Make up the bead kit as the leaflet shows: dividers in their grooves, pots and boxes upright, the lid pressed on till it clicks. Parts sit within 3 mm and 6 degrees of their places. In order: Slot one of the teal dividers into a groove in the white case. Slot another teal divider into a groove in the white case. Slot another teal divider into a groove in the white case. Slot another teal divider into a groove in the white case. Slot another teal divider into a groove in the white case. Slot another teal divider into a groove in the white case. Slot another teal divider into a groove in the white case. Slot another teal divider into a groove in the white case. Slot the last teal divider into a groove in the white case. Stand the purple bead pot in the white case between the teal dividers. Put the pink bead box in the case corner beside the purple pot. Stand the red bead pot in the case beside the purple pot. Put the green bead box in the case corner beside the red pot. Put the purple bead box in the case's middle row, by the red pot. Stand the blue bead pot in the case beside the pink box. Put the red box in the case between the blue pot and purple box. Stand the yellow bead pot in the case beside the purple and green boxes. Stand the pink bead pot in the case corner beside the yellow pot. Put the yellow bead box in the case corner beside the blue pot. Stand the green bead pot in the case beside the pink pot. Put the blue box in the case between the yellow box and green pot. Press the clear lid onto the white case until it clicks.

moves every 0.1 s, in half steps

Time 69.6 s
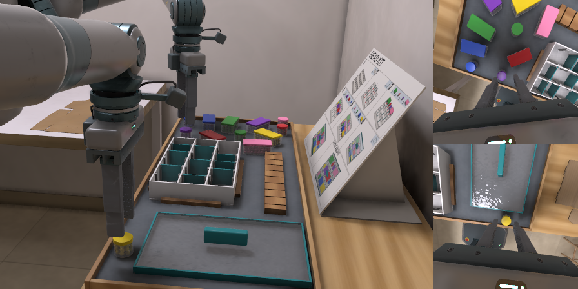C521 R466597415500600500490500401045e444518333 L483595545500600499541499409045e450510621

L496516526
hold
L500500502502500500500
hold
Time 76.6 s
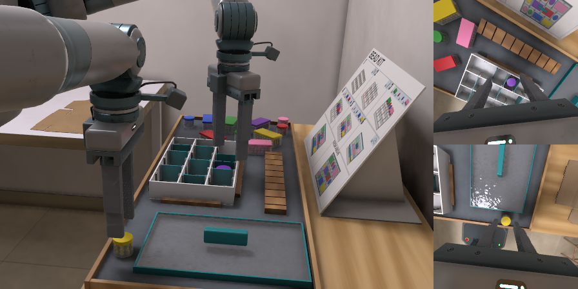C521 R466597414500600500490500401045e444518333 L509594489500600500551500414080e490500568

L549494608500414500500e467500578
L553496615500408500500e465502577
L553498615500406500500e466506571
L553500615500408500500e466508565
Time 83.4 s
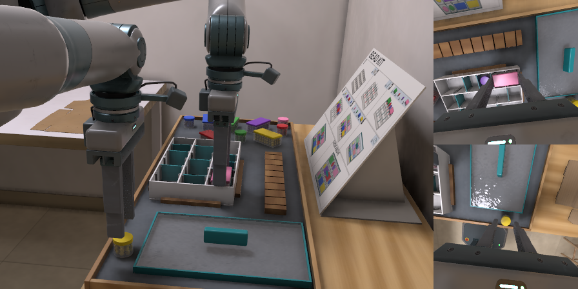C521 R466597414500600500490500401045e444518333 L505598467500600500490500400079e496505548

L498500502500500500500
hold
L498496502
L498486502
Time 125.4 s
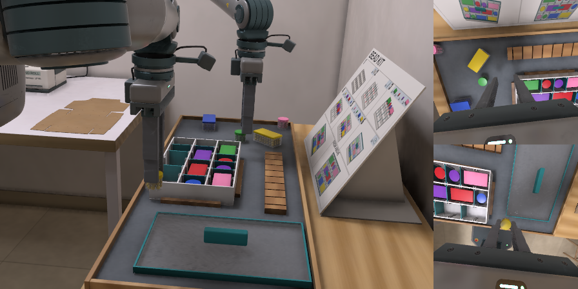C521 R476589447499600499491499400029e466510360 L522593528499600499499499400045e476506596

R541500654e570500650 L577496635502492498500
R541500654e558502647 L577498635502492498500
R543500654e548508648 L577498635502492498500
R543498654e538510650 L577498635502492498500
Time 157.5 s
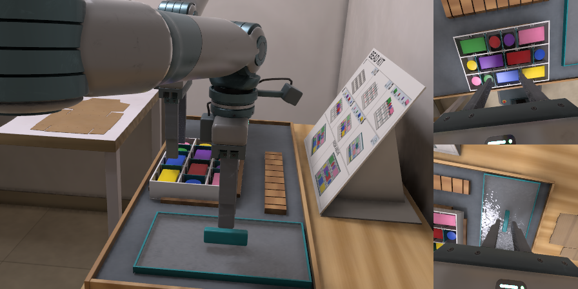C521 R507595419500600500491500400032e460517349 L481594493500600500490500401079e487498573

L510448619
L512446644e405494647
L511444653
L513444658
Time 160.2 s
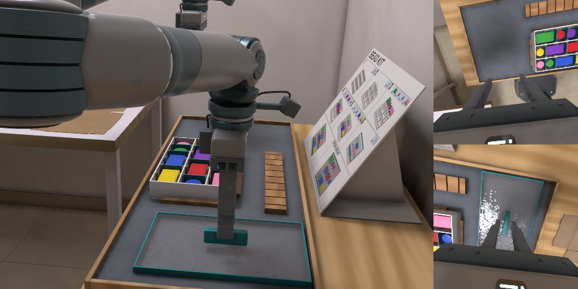C521 R506601419500600500491500400032e460520349 L487572553500600500490500401079e442507626

R498526500
R498516498
R498508498500500500468
R498500498
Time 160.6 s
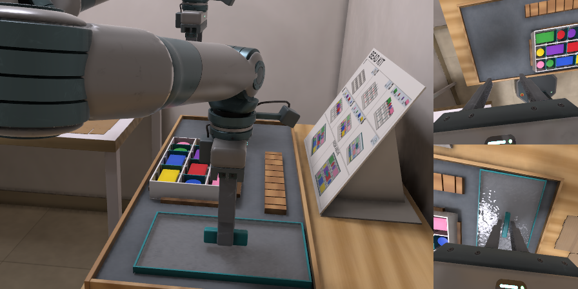C521 R507604419500600500491500400013e460522350 L487572554500600500490500401079e442507626

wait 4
R498496500
R498486500
R498470500e500480502
R498446498e498466502
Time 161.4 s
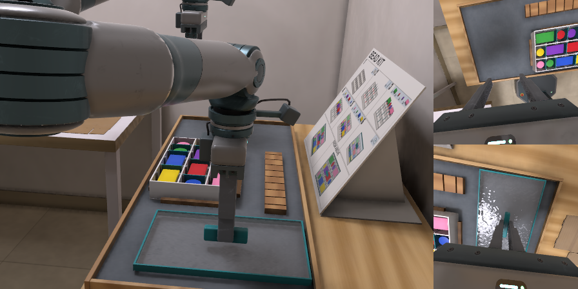C521 R507602420500600500491500400013e460521350 L487572553500600500490500401079e442507626

R496430502500502500500
R495432518500506500500
R491446539500512500500
R486466567500532500500
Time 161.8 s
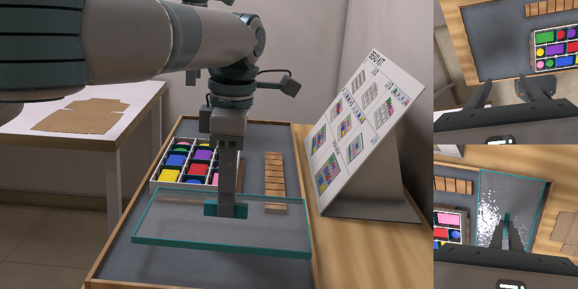C521 R506591422500600500488500401013e460515351 L487572553500600500490500401079e442507626

R483480589500552500500
R478490600500568500500
R477494602500574500500e542484576
R477496602502576498500e540486578
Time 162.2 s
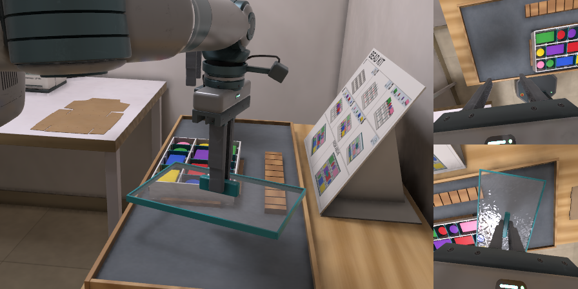C521 R503589438499600499455499411013e467512362 L487572554500600500490500401079e442507626

R480496601502576498500e537484581 L496498498
R479498603502576498500e535488583
R479498603502576500500e533488587
R477498602502578500500
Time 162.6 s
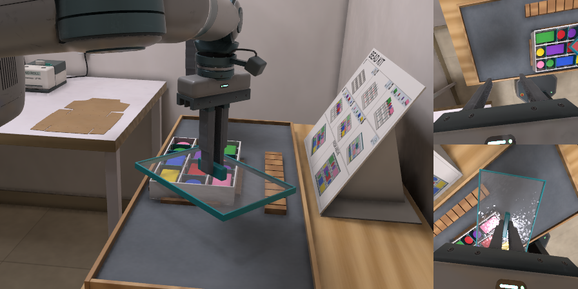C521 R500589456500600500420500440013e473509376 L487572553500600500490500401079e442507626

R478496600500578500500
R478496600500578500500
R479498603500574498500
R477500602502568498500
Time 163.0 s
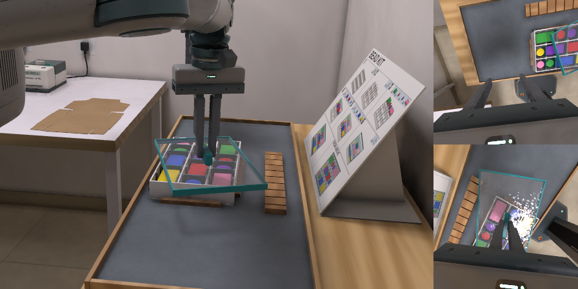C521 R497589473499600499402499481013e477507392 L487572554500600500490500401079e442507626

R478504598502558498500
R481508579502540500500
R488512553
R494510528
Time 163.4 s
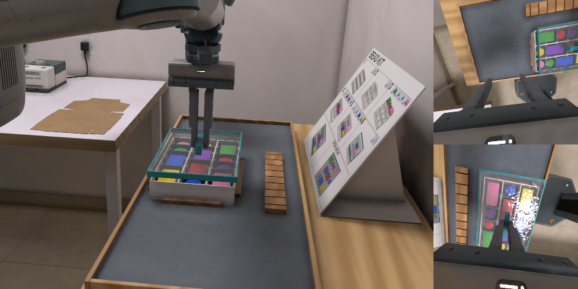C521 R494590487500600500400500508013e479507406 L487572554500600500490500401079e442507625

hold
hold
R498496498500502498500
hold
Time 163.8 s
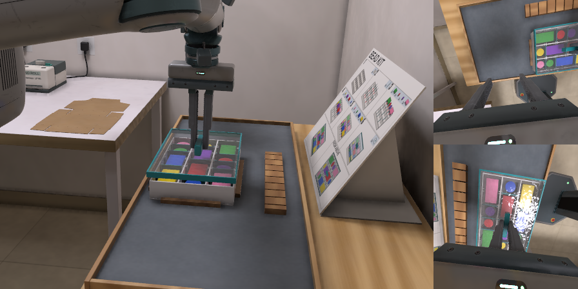C521 R494592490500600500400500509013e480508407 L487572553500600500490500401079e442507625

hold
hold
hold
hold
R496498498
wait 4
R498500498
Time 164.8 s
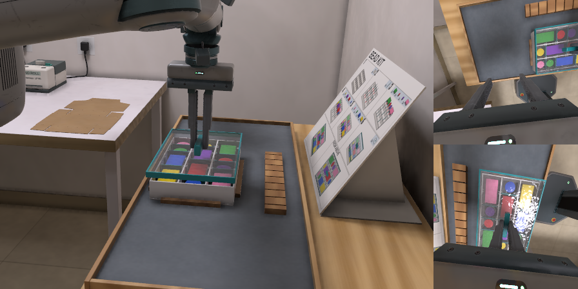C521 R493592489500600500400500510013e480507407 L487572553500600500490500401079e442507625

R498502498
R498506498
R498508498
R498510498
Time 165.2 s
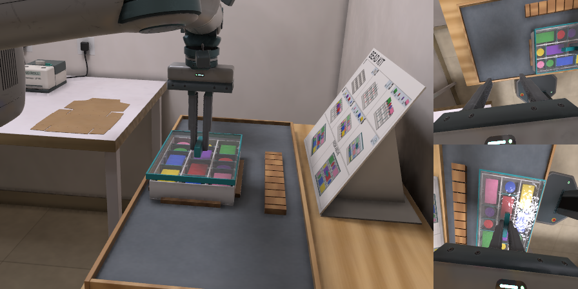C521 R493593489500600500400500510013e480508407 L487572553500600500490500401079e442507625

R498510498500498500500
R498510498
R498510498
R496510498
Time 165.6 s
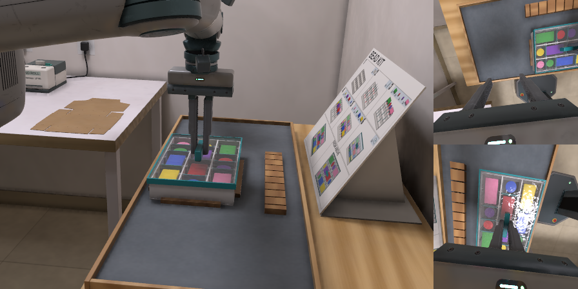C521 R494595489501600500400501509013e480509407 L487572553500600500490500401079e442507625

R496510500500500502500
R496512500
R496516498
hold
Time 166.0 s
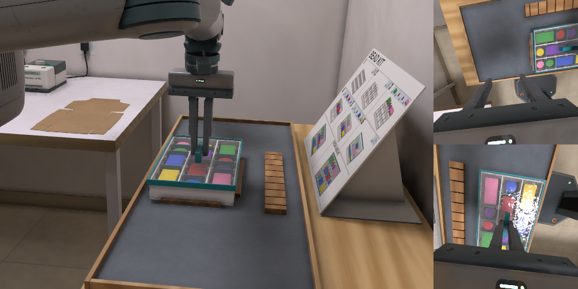C521 R494595489500600500400500509013e480510407 L487572553500600500490500401079e442507625

hold
hold
R496506498
R496500498500500500521
hold
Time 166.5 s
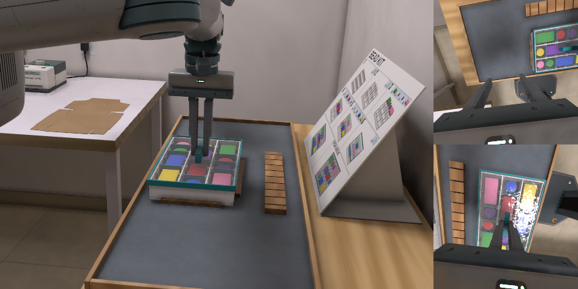C521 R494596489500600500400500509022e480510407 L487572554500600500490500401079e442507625

R496498500
hold
R496492500
R498480498
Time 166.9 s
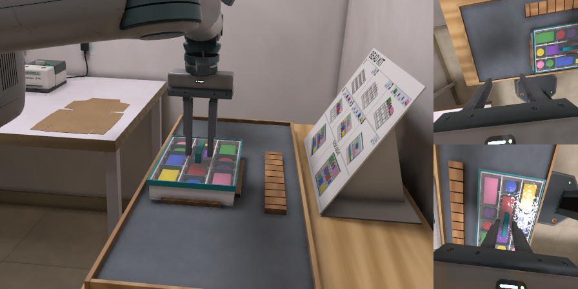C521 R493596489500600500400500509034e480510407 L487572553500600500490500401079e442507625

R498462496
R497436490e493462493
R496416478e487448483
R492398451e480438454
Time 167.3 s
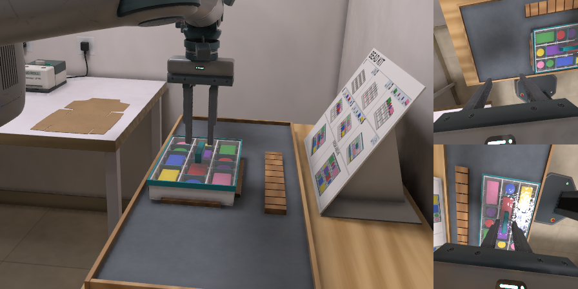C521 R493587488500600500400500509034e479504405 L487572554500600500490500401079e442507625

R492394423e474440428
R490398405e467442409
R488408403
R489428419
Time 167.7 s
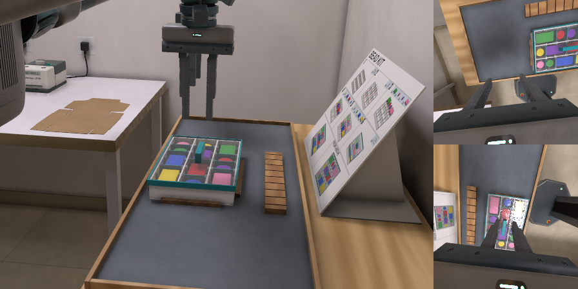C521 R492570474501600501400501509034e474494391 L487572553500600500490500401079e442507625

R493448443
R495472469498500502500
R497486486
hold
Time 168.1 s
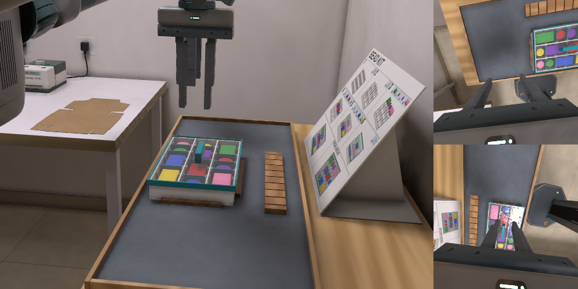C521 R491563467500600500400500509034e471490384 L487572554500600500490500401079e442507626

hold
hold
hold
hold
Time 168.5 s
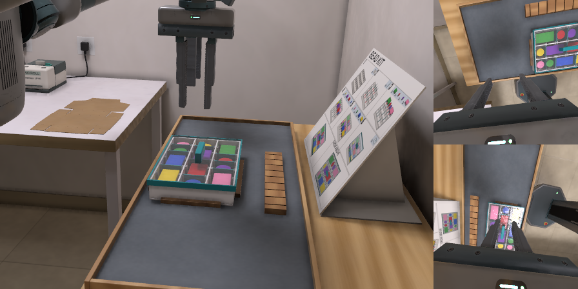C521 R491563467500600500400500509034e471490384 L487572553500600500490500401079e442507626

hold
hold
hold
hold
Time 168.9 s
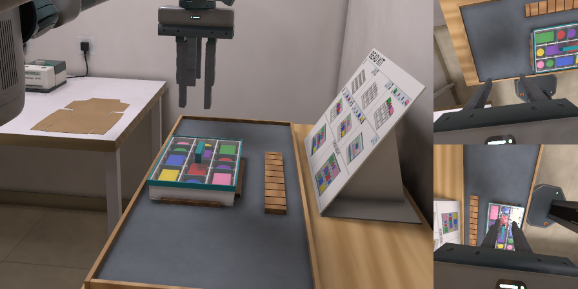C521 R491563467500600500400500509034e471490385 L487572553500600500490500401079e442507626

done
